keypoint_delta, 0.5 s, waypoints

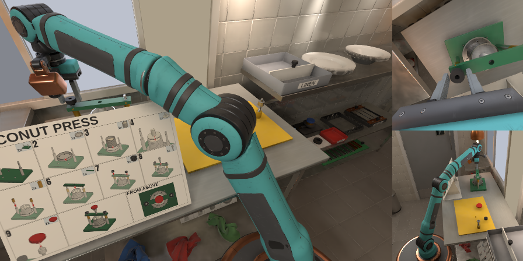R -409 351 579, 0 100 0, 98 0 18, 40. Base. Camera 533, 1 64 77, 100 -1 0

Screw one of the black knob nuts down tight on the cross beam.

R500500500522500486477500513 B500500500
